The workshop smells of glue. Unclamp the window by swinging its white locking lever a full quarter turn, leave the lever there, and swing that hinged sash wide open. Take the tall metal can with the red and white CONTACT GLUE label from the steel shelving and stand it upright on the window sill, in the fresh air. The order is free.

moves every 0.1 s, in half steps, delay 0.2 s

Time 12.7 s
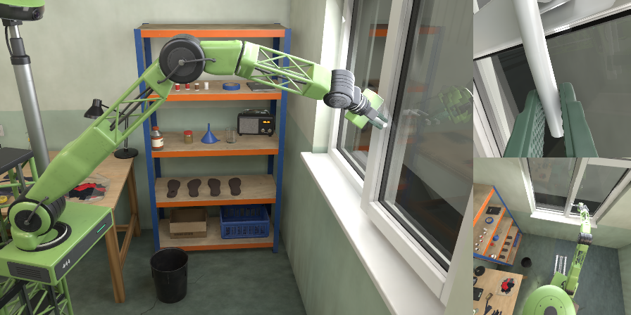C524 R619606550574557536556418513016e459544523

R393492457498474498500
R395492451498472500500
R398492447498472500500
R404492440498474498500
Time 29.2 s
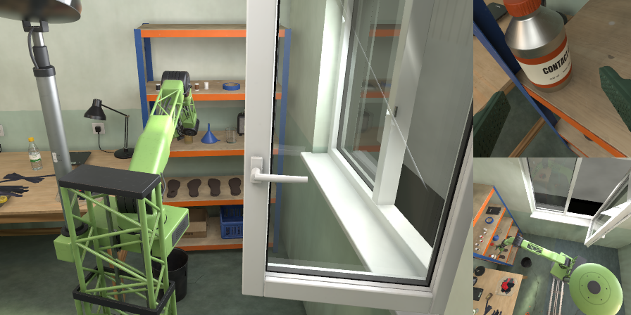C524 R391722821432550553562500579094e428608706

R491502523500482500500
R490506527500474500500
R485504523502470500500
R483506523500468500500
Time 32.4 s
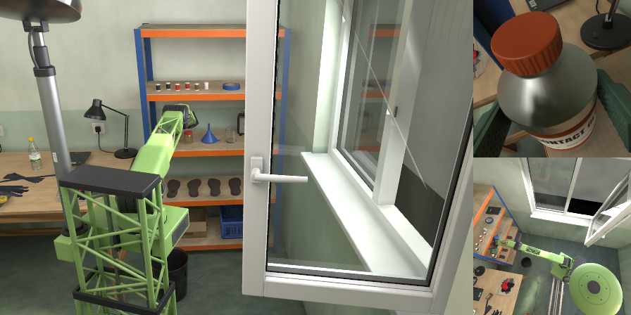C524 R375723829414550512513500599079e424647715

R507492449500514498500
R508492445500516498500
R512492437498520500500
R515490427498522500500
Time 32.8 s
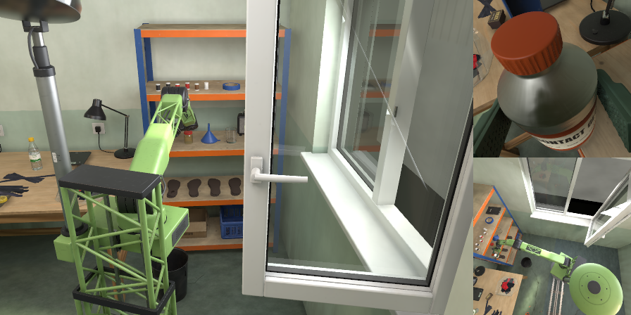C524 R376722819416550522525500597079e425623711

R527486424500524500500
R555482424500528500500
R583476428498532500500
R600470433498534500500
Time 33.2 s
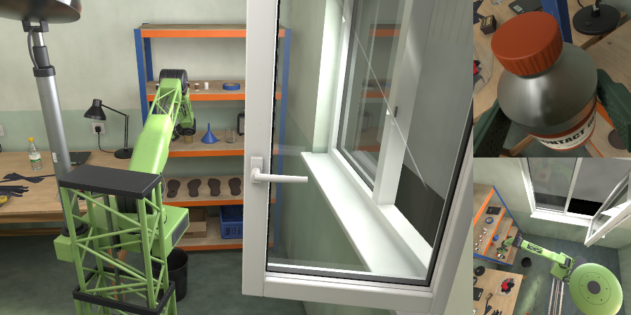C524 R383720803422550538544500590079e427601703

R604472439500534500500
R604470441500534500500
R604470443500534500500
R606470443500534500500
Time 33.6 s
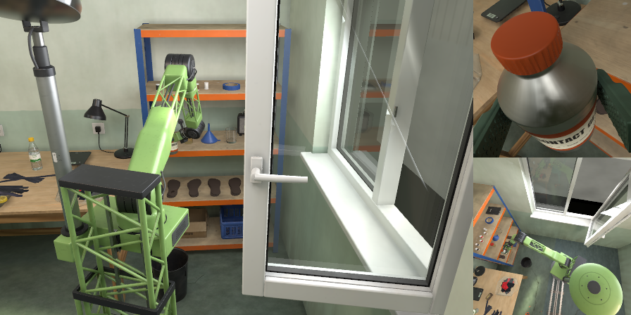C524 R406714788435550557566500575079e438583693

R606470443500534502500
R608468443500534502500
R608470443500534500500
R608468441500534500500
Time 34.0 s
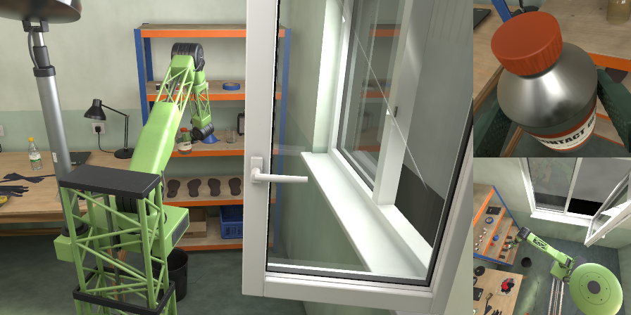C524 R429707775452550572583500556079e449570683

R608470441502534502500
R608470441502534502500
R608470443500534500500
R608468441500534500500
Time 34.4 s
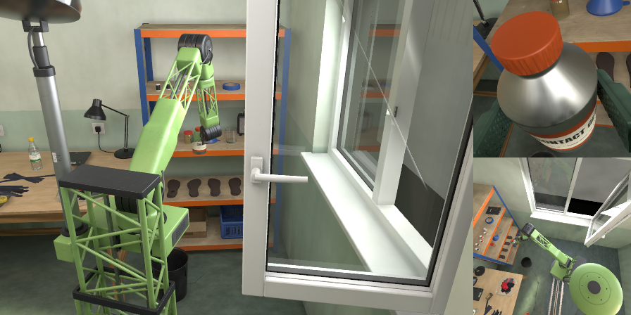C524 R453701761472550582595500533079e458561673

R610468441502534500500
R612470439502534500500
R610468439502534500500
R610468439502536502500
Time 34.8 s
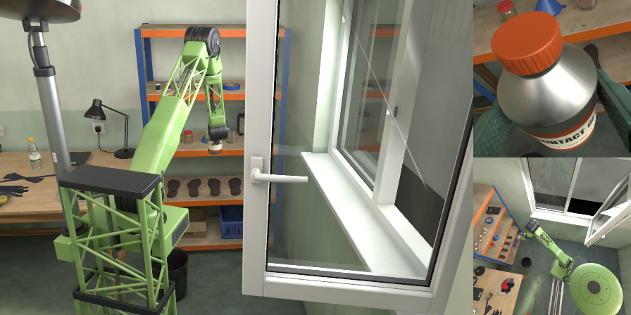C524 R476695747494551586600499508079e467552662

R612470439502536500500
R612470437502534500500
R610468439502534500500
R604468441502534500500
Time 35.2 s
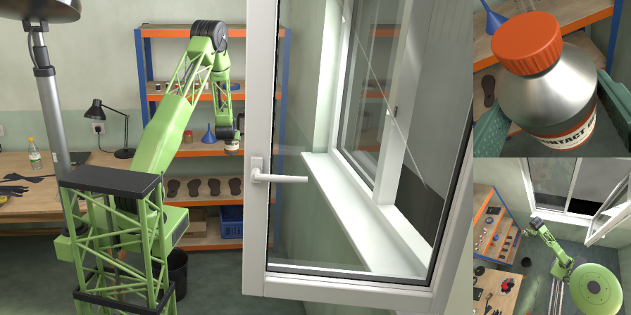C524 R500689732516551585598500481079e475546651

R597472446502530500500
R585476452502526500500
R568480463502520500500
R535488484502512500500
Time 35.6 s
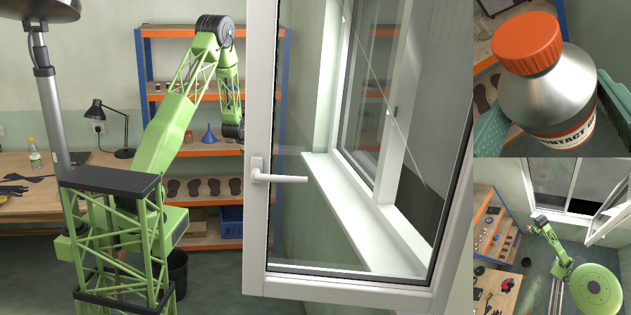C524 R521684719535551579592500460079e480541641

hold
hold
hold
hold
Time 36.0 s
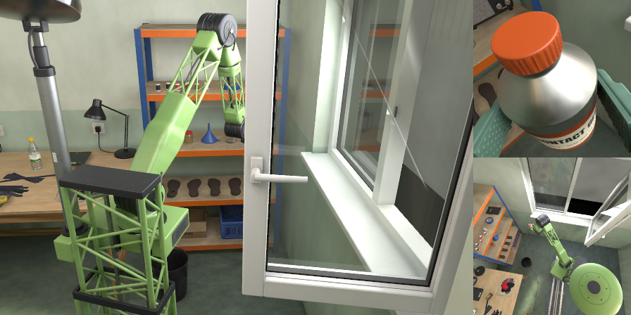C524 R525682717539551577589500455079e481540640

hold
R500498504
hold
R500498502
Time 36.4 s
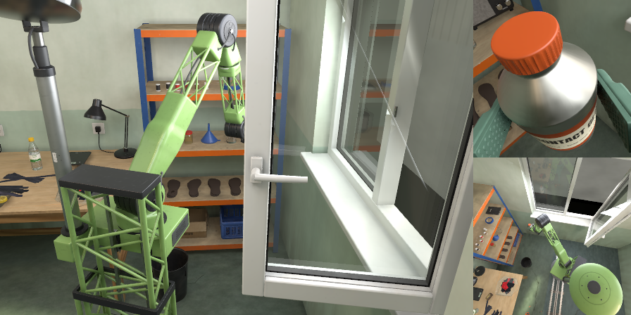C524 R525682717539550577589500455079e481540640

hold
hold
hold
B500501496
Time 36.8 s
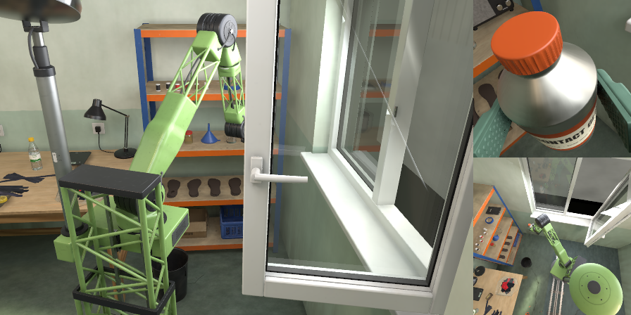C524 R525682718539550577589500455079e481540640

B499503488
B498505478
B497508467
B496511458
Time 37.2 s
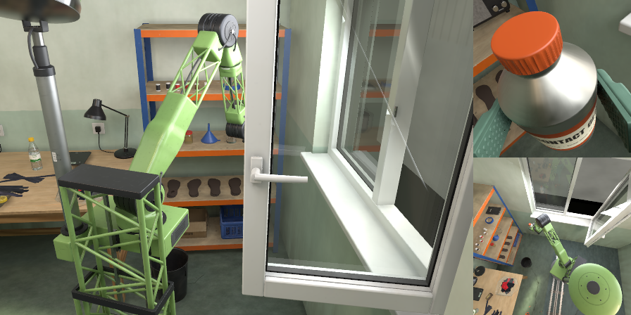C524 R530682714541550576588500452079e484540638

B494513449
B492514442
B492515435
B491517429
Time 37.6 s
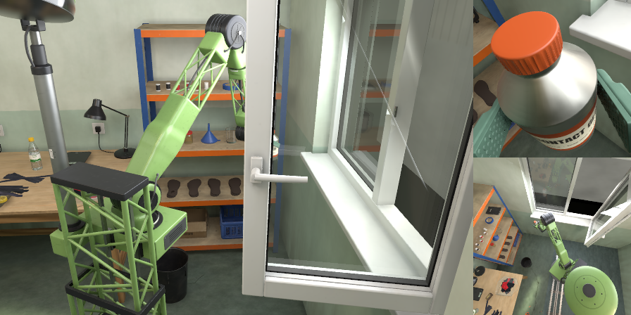C524 R551682693552550569580500440079e493540625

B488517425
B486517422
B486517421
B484517420
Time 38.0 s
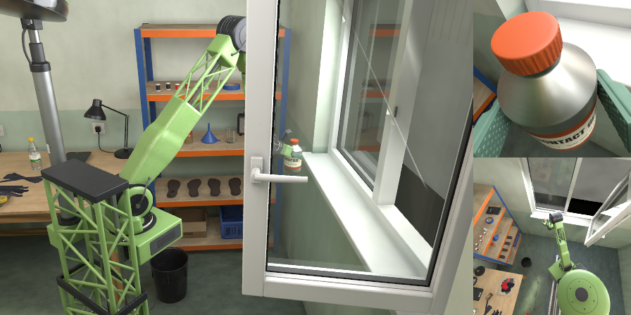C524 R575682656566550556564500423079e504540602

B483515421
B483513424
B484512428
B485510432
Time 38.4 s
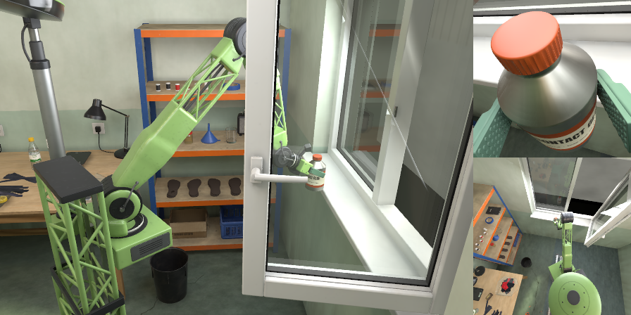C524 R590682609577550538544500410079e508540574

B486508438
B487506446
B489505454
B491504463
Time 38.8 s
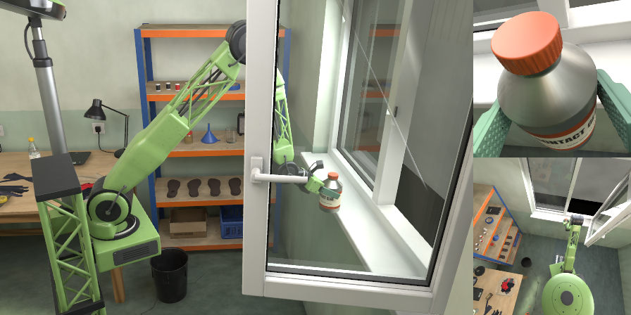C524 R595682568583550523527500404079e508540549

B493502472
B496501482
hold
hold
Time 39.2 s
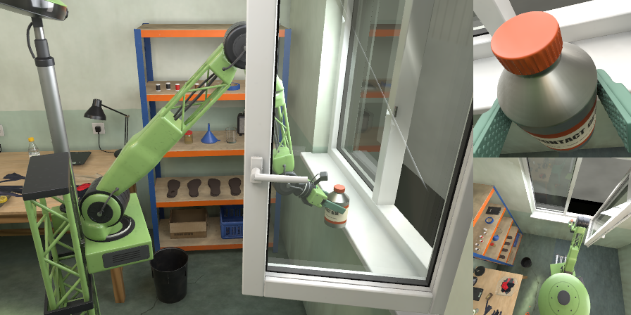C524 R594682548585550515518500402079e506540537

hold
hold
hold
R522502507
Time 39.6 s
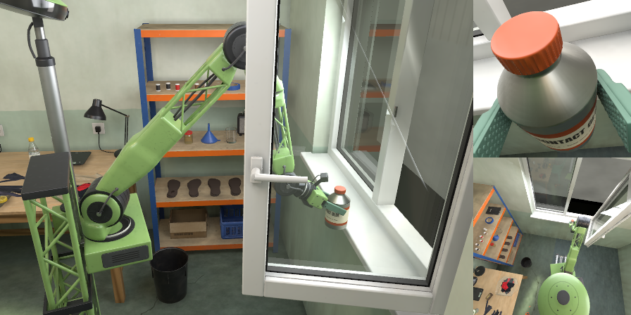C524 R594682549585550515518500402079e506540537

R545506515
R561510520500502500500
R563508520
R565506518
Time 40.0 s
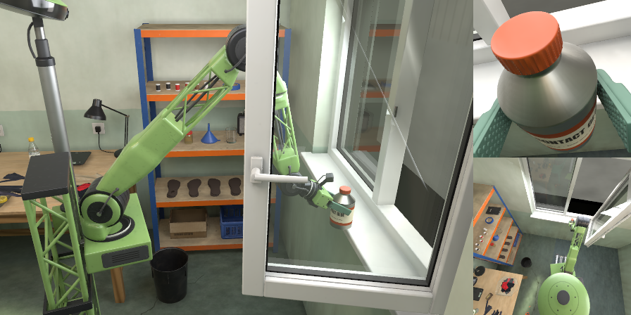C524 R603684551585551515517500401079e509543539

R563508518500502498500
R559508518
R553506519
R541514513
